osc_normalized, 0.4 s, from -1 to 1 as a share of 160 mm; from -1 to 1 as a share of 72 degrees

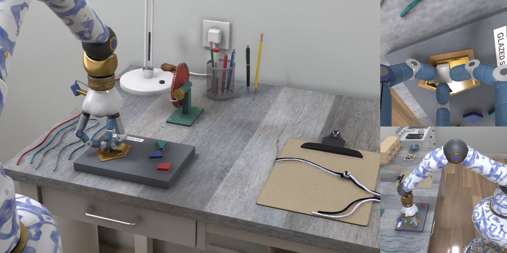R 584 24 791, 0 0 -100, 61 -80 0, 18, tips 0 -19 133, 15 9 132, -14 7 132. Base. Camera -585 -537 1483, 86 26 -45, 30 -95 1

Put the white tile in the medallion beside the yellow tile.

[-0.005, 0.002, -0.023, 0.000, 0.000, 0.000, 0.95, 0.000, 0.000, 0.000, 0.000, 0.000, 0.000, 0.000, 0.000, 0.000, 0.000, 0.000, 0.000]
